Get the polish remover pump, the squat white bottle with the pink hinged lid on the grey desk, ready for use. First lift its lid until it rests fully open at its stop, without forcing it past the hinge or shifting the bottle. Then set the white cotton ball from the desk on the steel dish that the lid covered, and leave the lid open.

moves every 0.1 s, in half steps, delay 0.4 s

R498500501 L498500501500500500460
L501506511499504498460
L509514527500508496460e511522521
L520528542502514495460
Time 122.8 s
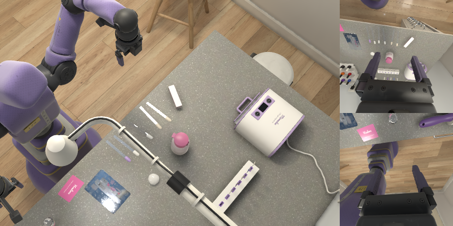C569 R392788290500600500434500425068e336742295 L477761396500600500566500575068e436734428

L531544551503522494460
L540562556506532490468e513542534
L546582557511544490500e504536529
L550594548514556488500e511542526
L553602536516568487500e521550523
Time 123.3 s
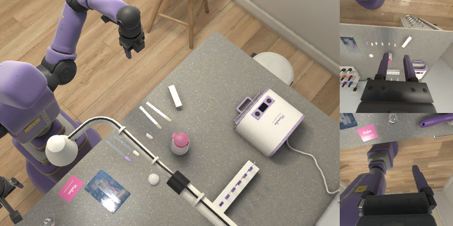C569 R392788290500600500434500425068e336742295 L482767404504600500574497568018e438741435

L551604512520580487500
L551602485523590483500
L548590459526596480500
L544574437526598477500
L537556420527598474500
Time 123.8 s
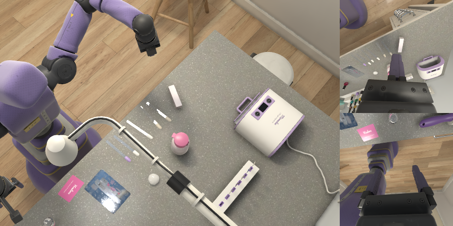C569 R392788290500600500434500425068e336742295 L496794414516598507597483515000e442754442

L530542406525596471500
L521526394526596468500
L514512384526596464500
L504500383525590462500
L495490387524582460500e535606450
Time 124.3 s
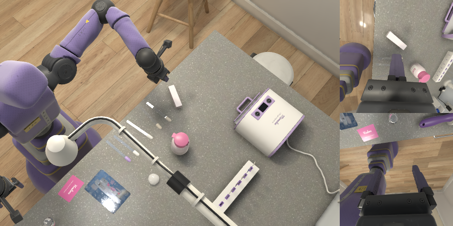C569 R392788290500600500434500425068e336742295 L509813396543590504564473428000e455767439

L488484400521570462500e526568450
L484482414518558466500
L484482434513546473500
L486486456508532480500
L490492476504518487500
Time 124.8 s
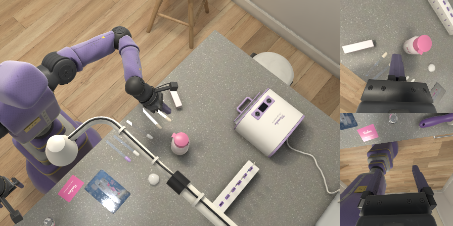C569 R392788290500600500434500425068e336742295 L510813366565573480484488402000e465792428

hold
hold
hold
hold
hold
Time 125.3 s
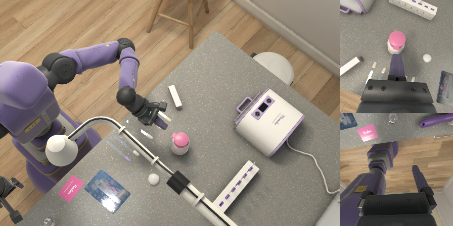C569 R392788290500600500434500425068e336743295 L507811354570564468458500409000e467796423

L497498504
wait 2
L498500501
L500510500500502500500
L502522499
L506532499500502500500
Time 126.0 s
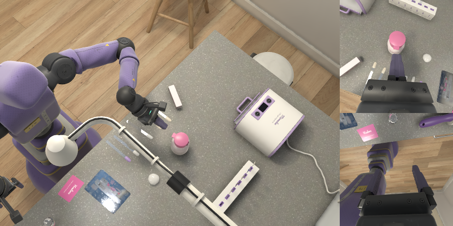C569 R392788290500600500434500425068e336743295 L507811355570564468458500409000e467795424

L510536497
L512536494500502500500
L514534493
L514528493500502500500
L512520494
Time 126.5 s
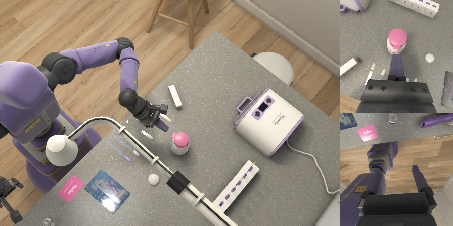C569 R392788290500600500434500425068e336743295 L509817354569564467457500410000e466797424

L510512497
L505504497499502498500
L502494499
L500484500
L500476500
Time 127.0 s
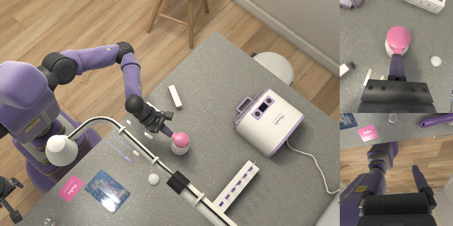C569 R392788290500600500434500425068e336743295 L513825352568564466455500410000e466801422

L504472498
L507470496
L512468494
L516468492
L520472490500500500500
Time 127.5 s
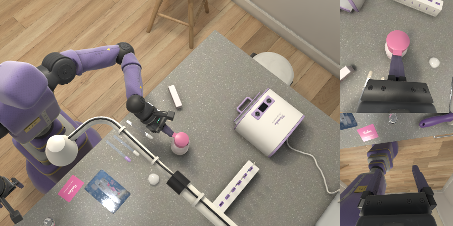C569 R392788290500600500434500425068e336743295 L514821351569564465455500411000e467800421

L521476489
L521480489
L522482491
L522484491
L521488489
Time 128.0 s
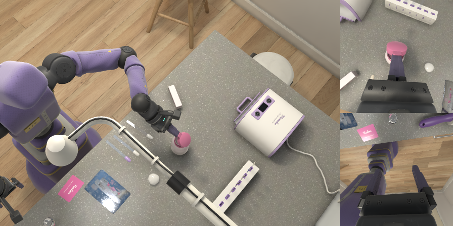C569 R392788290500600500434500425068e336743295 L520813348568564465455500411000e470799416

L521490489
L521494489
L520498490
L518500491
L516502492
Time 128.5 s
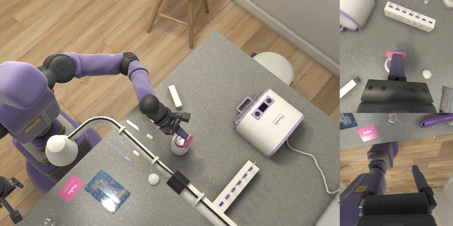C569 R392788290500600500434500425068e336743295 L527810345568564465455500411000e472799409

L512504494
L509504495
L505502497
L504502500
hold
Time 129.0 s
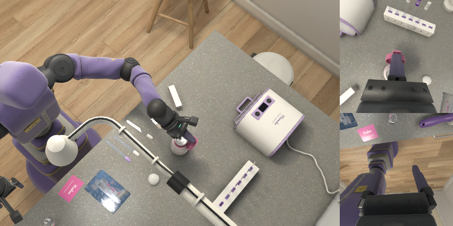C569 R392788290500600500434500425068e336743295 L532810342568564465455500411000e473799405

L500500500
hold
hold
L485494501501500502500
L468490499501500502540
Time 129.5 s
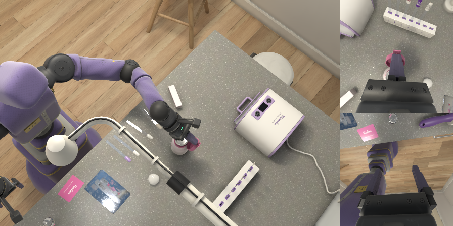C569 R392788290500600500434500425068e336743295 L534811342568564465455500411000e473799403

R496498502 L451494492501500502540
L437502483502500504540
L424512472502500504540
L413520462502500504540
L409530455502500504529
L411536454502500504500
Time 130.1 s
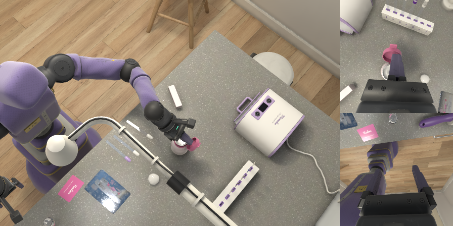C569 R392788290500600500434500425068e336743295 L526810340568565466455500411007e473800404

L414542452500500504500
L420548454500500504500
L435552462502500504500e477538456
L453550470502502504500
L472544481502502504500
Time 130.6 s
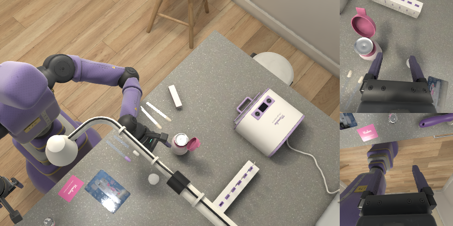C569 R392788290500600500434500425068e336743295 L503818329566567467455500411058e471807395

L487536489502500504500
L496520497
hold
L499498503
hold
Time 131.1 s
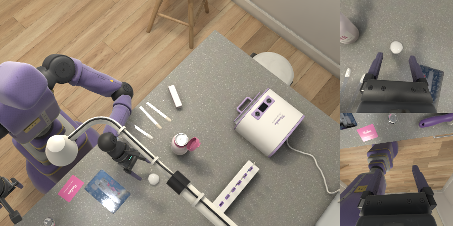C569 R392788290500600500434500425068e336743295 L490831320564570468455500411058e466815388

L501500502
L509508500
L518518495
L526526493
L529530491
L527528491
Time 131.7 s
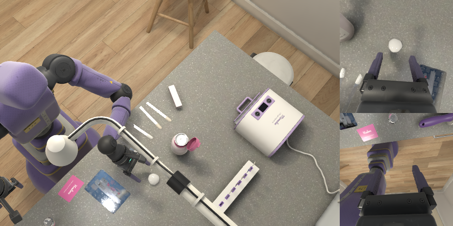C569 R392788290500600500434500425068e336743295 L490833319563571468455500411058e465815388

L523524492
L515516494
L507510496
hold
L501500502
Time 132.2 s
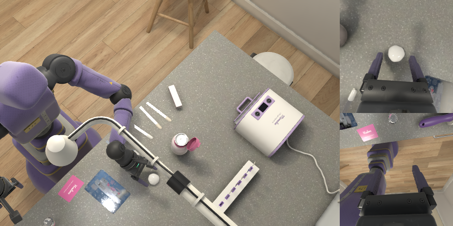C569 R392788290500600500434500425068e336743295 L497841316563571468455500411058e465816387

L499498503500500500464
L499498503
hold
hold
hold
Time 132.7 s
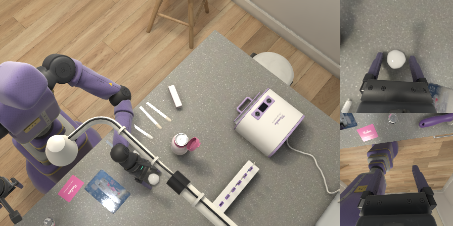C569 R392788290500600500434500425068e336743295 L499843315563571468455500411058e465816386

L499498503500500500497
hold
hold
hold
hold
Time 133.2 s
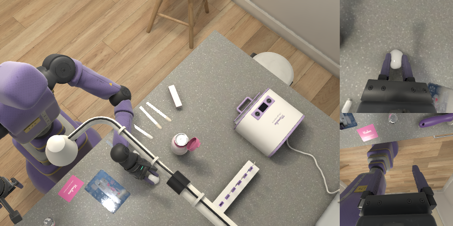C569 R392788290500600500434500425068e336743295 L499843315563571468455500411021e465816386

L499484503
L500466504
L504448507
L509434513
L519422528
L529416543
L539422558
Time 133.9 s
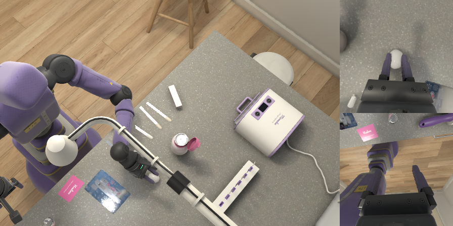C569 R392788290500600500434500425068e336743295 L499837316563571468455501411021e466813386

L548434570
L553452576
L554468578
L550482569
L539492558
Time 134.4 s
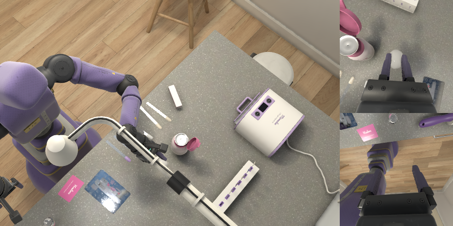C569 R392788290500600500434500425068e336743295 L509816329563571468455500411021e472804395

L528498542
L519502528
L508502516
hold
hold
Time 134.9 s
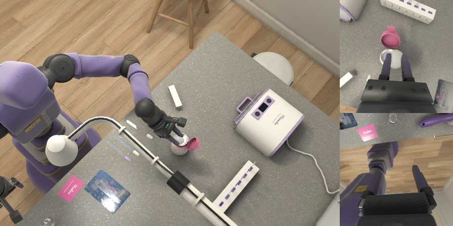C569 R392788290500600500434500425068e336743295 L521812345563571468455500411021e472798410

hold
hold
L500508500
L500520500
L500524500
L500524500
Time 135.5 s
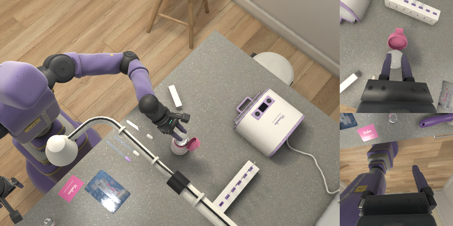C569 R392788290500600500434500425068e336743295 L522812347563571468455500411021e472798411

L498520501
L498510501
L498504501
hold
hold
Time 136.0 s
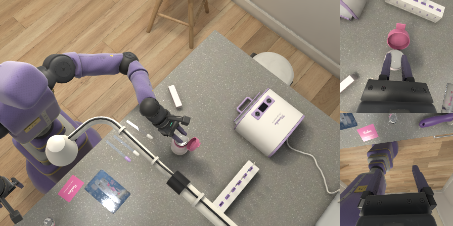C569 R392788290500600500434500425068e336743295 L523818347563571468455500411021e471800412

hold
L498498501498500501532
hold
hold
hold
hold
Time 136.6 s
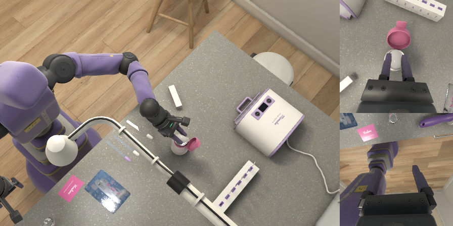C569 R392788290500600500434500425068e336743295 L523819347563571468455500411021e471800412

hold
L493492504
L486480507e499502498
L475466513
L465456519
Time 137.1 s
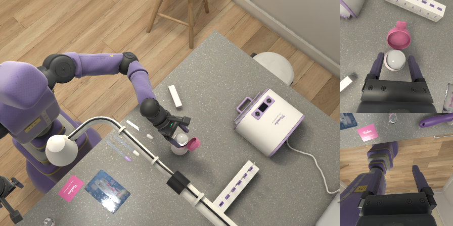C569 R392788290500600500434500425068e336743295 L523819347563571468455500411053e471800412

L456448523
L449444527
L450448526
L457460522
L472474515
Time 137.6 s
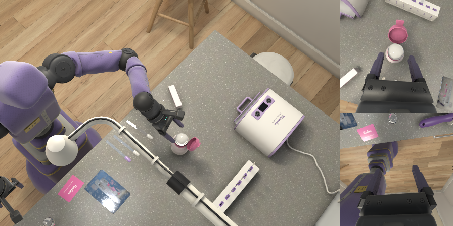C569 R392788290500600500434500425068e336742295 L515809351563571468455500411053e470797416

L488488506
L496496502502500499500
hold
hold
hold
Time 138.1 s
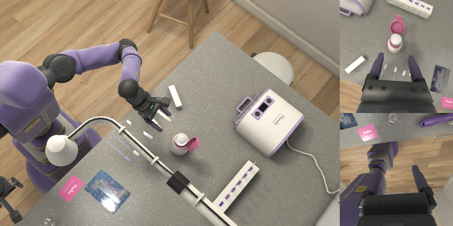C569 R392788290500600500434500425068e336742295 L506800355563571468455500411053e470793420

hold
hold
hold
hold
hold
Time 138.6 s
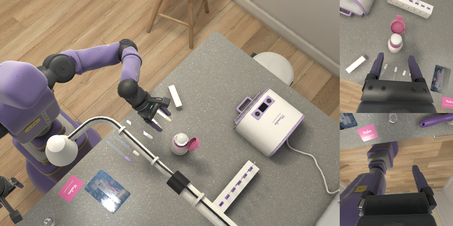C569 R392788290500600500434500425068e336742295 L506800355563571468455500411053e470793420

hold
hold
hold
hold
hold
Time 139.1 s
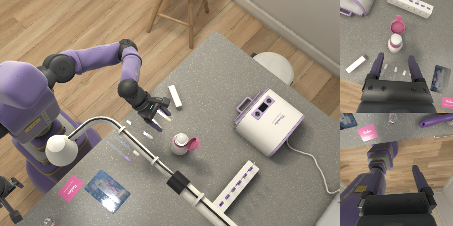C569 R392788290500600500434500425068e336742295 L506800355563571468455500411053e470793420

done
